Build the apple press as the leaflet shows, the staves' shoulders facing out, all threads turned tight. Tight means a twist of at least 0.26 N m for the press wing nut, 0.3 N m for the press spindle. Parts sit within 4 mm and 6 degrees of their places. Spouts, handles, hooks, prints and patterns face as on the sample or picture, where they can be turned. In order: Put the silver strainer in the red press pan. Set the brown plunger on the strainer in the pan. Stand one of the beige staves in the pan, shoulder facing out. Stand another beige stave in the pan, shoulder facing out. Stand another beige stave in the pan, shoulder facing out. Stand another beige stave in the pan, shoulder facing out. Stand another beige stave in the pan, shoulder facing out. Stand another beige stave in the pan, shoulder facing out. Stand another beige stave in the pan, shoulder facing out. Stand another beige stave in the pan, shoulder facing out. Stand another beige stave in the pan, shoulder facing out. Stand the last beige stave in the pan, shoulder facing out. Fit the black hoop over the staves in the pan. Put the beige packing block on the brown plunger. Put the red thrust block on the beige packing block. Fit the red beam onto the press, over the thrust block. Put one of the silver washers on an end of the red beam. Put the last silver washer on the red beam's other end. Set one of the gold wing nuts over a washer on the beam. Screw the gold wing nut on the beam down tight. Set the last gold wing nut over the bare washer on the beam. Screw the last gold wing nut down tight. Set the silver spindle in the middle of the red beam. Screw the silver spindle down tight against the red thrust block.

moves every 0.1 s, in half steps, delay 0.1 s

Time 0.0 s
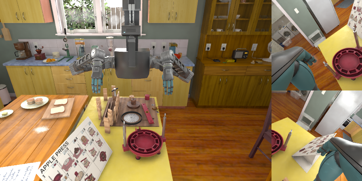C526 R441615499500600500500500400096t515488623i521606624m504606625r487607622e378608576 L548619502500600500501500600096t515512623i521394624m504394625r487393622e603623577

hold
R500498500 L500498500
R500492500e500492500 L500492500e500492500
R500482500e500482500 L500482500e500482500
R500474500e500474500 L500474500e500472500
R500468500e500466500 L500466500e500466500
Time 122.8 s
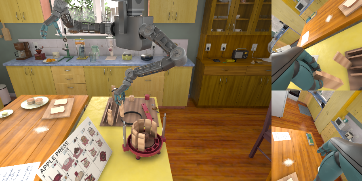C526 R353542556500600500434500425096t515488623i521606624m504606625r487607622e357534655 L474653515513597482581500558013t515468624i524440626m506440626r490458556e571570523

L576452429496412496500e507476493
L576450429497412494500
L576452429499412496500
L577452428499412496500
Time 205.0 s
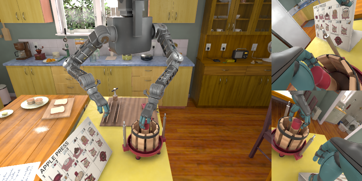C526 R449643466500600500575500434036t515521624i524572626m506573625r490540566e379593554 L514658461499600500552501585057t516489624i524417626m507418625r490458560e572585556

L500488500r500502504
L500474500
L500458500r500501502
L505448504t500495500i500510500m500505500
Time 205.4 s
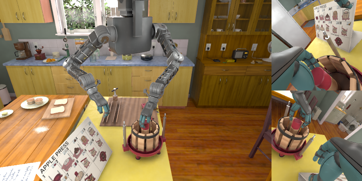C526 R449643466500600500575500434036t515521624i524572626m506573625r490540566e379593554 L514655461499600500552501585056t515489624i524417626m507418625r490460565e573584556

L517444513500498500500
L533448531502494501500t500495500i500505500m500505500
L552458549502490501500t500496500i500503500m500505500e579488536
R505504506500498500500 L570468565500486500500t500496500m500505500
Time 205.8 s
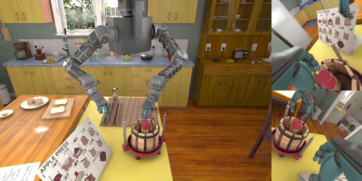C526 R449642466500600500575500434036t515521624i524572626m506573625r490540566e379593554 L517644465499600500550501586045t515484624i524426626m506423625r490460566e582581558

R514508517500494500500 L582476575500484500500t500496500
R529520536500490500500t500491500i500509500m500509500 L585484580502484501500i500502499
R547532558500484500500 L587486580502486499500t501492499i500505499m500504499r500499498
R561540575500478500500 L586492582501486498500t500499500i500499500m500501500r500499500e572488586
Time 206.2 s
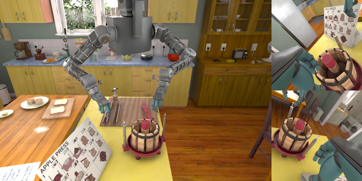C526 R452645469500600500578500437040t515520625i524574626m506575625r490540566e380593555 L534638479499600500540501592037t515480624i524428626m506427625r490460566e602580573

R568546587500476500500 L587494580500484500500m500499500r500500501e567484591
R575550591500474500500 L587498580502484501500e557482594
R576552594500474500500 L589500581502484501500e550480597
R577550592500474500500 L587502580500484500500e544474599
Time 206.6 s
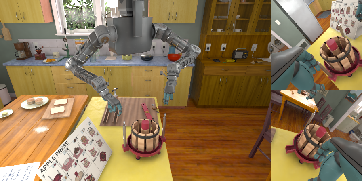C526 R467654487500600500587500451054t515513624i524581626m506582625r490540566e382596559 L553637497499600500529501596035t515478624i524428625m506428625r490460566e616578592

R576550594500474500500 L587504580500484500500
R575550591500474500500 L587500578502484501500
R573550591500474500500 L587502580502484499500
R573548591500474500500e540532518 L587502580501484498500
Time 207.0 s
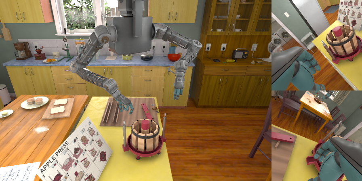C526 R483665507500600500595500469054t515513624i524581626m506582625r490540566e388602563 L572637514499600500517500598036t515478624i524428625m506427625r490460567e624571614

R575548591501474498500e546534520 L587502580500484500500
R577550592501474498500e549532517 L589500579500486500500
R577550592500474500500e552530514 L587500578500486500500
R574550593500472500500e557530513 L587502580502484501500
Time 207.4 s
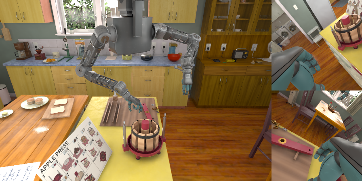C526 R499676527500600500599500488054t515513624i524581626m506582625r490540566e397609567 L591637531500600500506500600036t515478624i524427625m506427625r490460567e627560635

R574550593500472500500 L587500580500484500500
R572548588500476500500 L587502580501484498500
R566542580500478500500 L585504578501484498500
R551534565500482500500 L577508569500486500500
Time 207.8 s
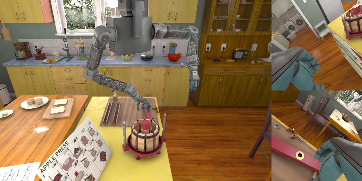C526 R515687547500600500600500508054t515513624i524581626m506582625r490540566e410615570 L610638549500600500494500600036t515478624i524427625m506427625r490460567e624546652

R535524544500488500500 L562516556500488500500
R518514524501492498500 L542520540502492501500
L521520521502496501500
R500500500 L508512507500498500500
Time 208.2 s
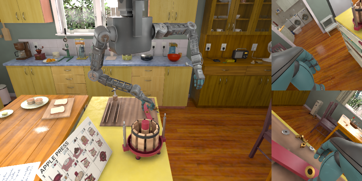C526 R523693557500600500598500518054t515513624i524581626m506582625r490540566e418618570 L624641561500600500485500599036t515478624i524427625m506427625r490460567e621539658

L502506501
hold
hold
hold
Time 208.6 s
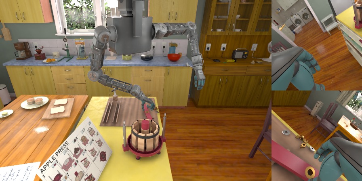C526 R524693557500600500598500519054t515513624i524581626m506582625r490540566e418618570 L625642562500600500485500599036t515478624i524427625m506427625r490460567e621539658

R498508499501500502500
R496518499
R498530499499500502500
R498538501499500502500
R498530499
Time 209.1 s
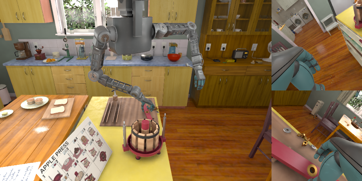C526 R523696557499600500598501518054t515513624i524581626m506582625r490540566e419618569 L625642562500600500485500599036t515478624i524427625m506427625r490460567e621539658

R499518498499500502500
hold
hold
hold
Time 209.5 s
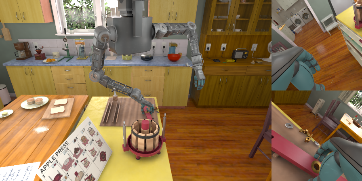C526 R523701557498600500598502519054t515513624i524581626m506582625r490540566e420618569 L625642562500600500485500599036t515478624i524427625m506427625r490460567e621539658

Rt500506500i500495500m500495500
hold
Ri500495500m500495500
Rt500504500i500495500m500495500
Rt500504500i500494500m500495500
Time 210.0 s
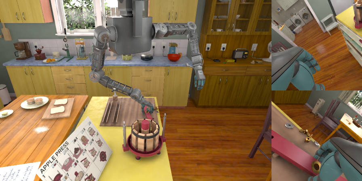C526 R523701557498600500598502519044t515518625i524576626m506577625r490540566e420618569 L625642562500600500485500599036t515478624i524427625m506427625r490460567e621539658

Rt500504500i500494500m500495500
Rt500504500i500499500m500495500
Rt500499500m500495500
Rt500506499i499495499m500498499r500500499
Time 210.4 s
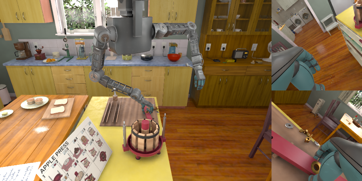C526 R523701557498600500598502518035t515521625i524571626m506571626r490540566e420618569 L625642562500600500485500599036t515478624i524427625m506427625r490460567e621539658

Rt501519495i499489497m500493497r500500497
Rt503530491i498485496m500488495
Rt503531490i498484496m500486495r500500497
Rt503531490i498483496r500500497
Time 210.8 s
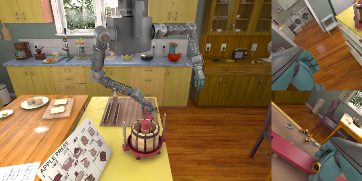C526 R522701557498600500598502519032t515523624i523570625m506570625r490540564e420618569 L625642562500600500485500599036t515478624i524427625m506427625r490460567e621539658

R500494500m499486495r500500497
R499486496500502500500r500500497
R500468485500506500500r500501497
R499452475501512498500e489494516
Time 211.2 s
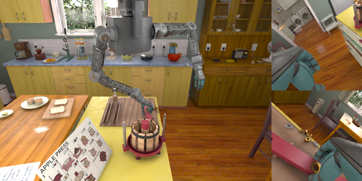C526 R522699557498600500598502517032t515523624i524569626m506570625r490540560e420618569 L625642562500600500485500599036t515478624i524427625m506427625r490460567e621539658

R497436460501518498500t503531489r500501497e488492519 L500500500
R496428451500522500500
R497424441500524500500
R495424440500526500500r500501499
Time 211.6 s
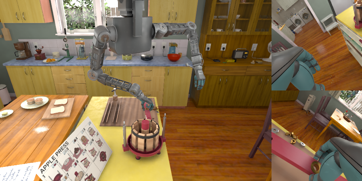C526 R522686547498600500600502504031t515523624i524569626m506570625r490542557e417617572 L625642562500600500485500599036t515478624i524427625m506427625r490460567e621539658

R495426440500526500500
R494428442500526500500
R494428442500524500500
R492428441500524500500e501504482
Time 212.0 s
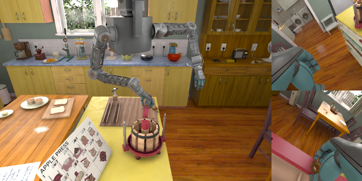C526 R520671535499600501599502484031t515523624i524570626m506570625r490543556e417616574 L625642562500600500485500599036t515478624i524427625m506427625r490460567e621539658

R494432438500526500500e503506476
R493436433500528500500e512506481
R495442427500532500500e512508466
R493450419500534500500e517508465
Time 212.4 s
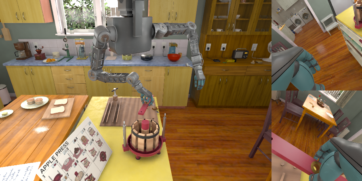C526 R519657521499600502594501465031t515523624i524570626m506570625r490543556e418617571 L625642562500600500485500599036t515478624i524427625m506427625r490460567e621539658

R491458412500536500500e516508459
R493462412500538500500e518506455
R491464410498540499500e525508457
R492462410498540499500e522504448
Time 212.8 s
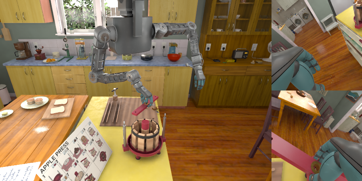C526 R517648502500600502580501440031t515523624i524570626m506570625r490543556e422619562 L625642562500600500485500599036t515478624i524427625m506427625r490460567e621539658

R491462410500540500500e531504447
R489462403500540500500e530500440
R493466406500540500500e531496438
R491472405498540501500e537496446
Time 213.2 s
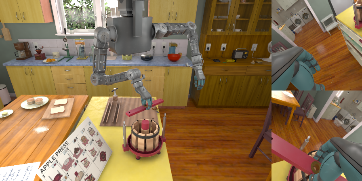C526 R515641482500600502559501419031t515523624i524570626m506570625r490543556e428620550 L625642562500600500485500599036t515478624i524427625m506427625r490460567e621539658

R493482412498536499500e537494455
R493492425500532500500e522490448
R494496444500524500500e511490457
R498498464498516499500
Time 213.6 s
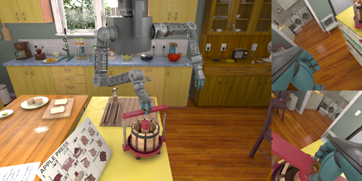C526 R513638465500600501536501407031t515523624i524570626m506570625r490543556e435618539 L625642562500600500485500599036t515478624i524427625m506427625r490460567e621539658

R500500485
hold
hold
hold
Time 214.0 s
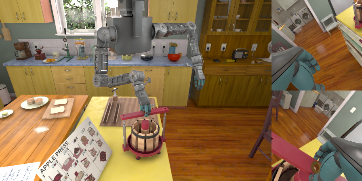C526 R513639462501600500531500405031t515523624i524570626m506570625r490543556e436618536 L625642562500600500485500599036t515478624i524427625m506427625r490460567e621539658

R501506498500500500500
R501516496501502498500
R503518497
R502514499
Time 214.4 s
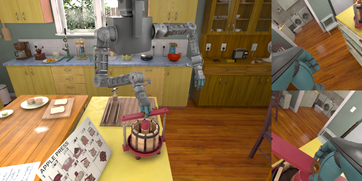C526 R513641461502600501530500405031t515523624i524570626m506570625r490543556e436618537 L625642562500600500485500599036t515478624i524427625m506427625r490460567e621539658

R501506498
hold
hold
hold
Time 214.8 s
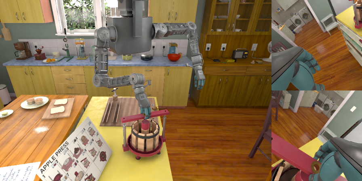C526 R513643461502600500530500405031t515523624i524570626m506570625r490543556e436618537 L625642562500600500485500599036t515478624i524427625m506427625r490460567e621539658

R500498500
hold
R500502500502502499500
R502504501
R502506501
R500510500
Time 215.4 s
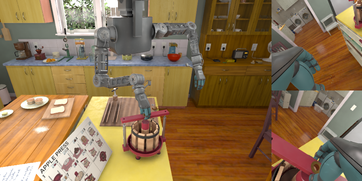C526 R514644461502600502529501404031t515523624i524570626m506570625r490543556e436618538 L625642562500600500485500599036t515478624i524427625m506427625r490460567e621539658

R500516500
R500520500
R500520500t504530490i498483495r500501500
R500520500
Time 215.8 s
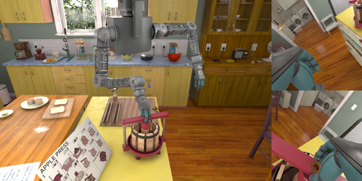C526 R514648461502600502530501404031t515523624i524570626m506570625r490543556e436618539 L625642562500600500485500599036t515478624i524427625m506427625r490460567e621539658

R501514498
R501508498
hold
hold
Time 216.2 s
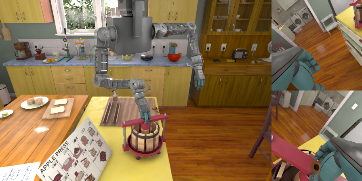C526 R514651461502600501530501404031t515523624i523569626m506570625r490543556e435618539 L625642562500600500485500599036t515478624i524427625m506427625r490460567e621539658

hold
Lt500504501i500495501m499504498
Lt499514502i497485502m499517487
Lt500522501i496474500m499528467
Lt500528498i494477498m500522459
Li494484497m501510466
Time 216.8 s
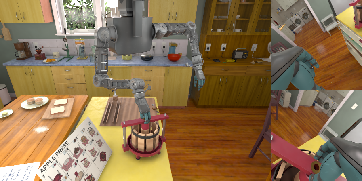C526 R514651461502600501530501404031t515523624i523570626m506570625r490543556e435618539 L625642562500600500485500599048t514492626i521411627m505447609r490460567e621539658

Lt500511497i496492497m501502486
Lm501501494
Lm500500497
hold
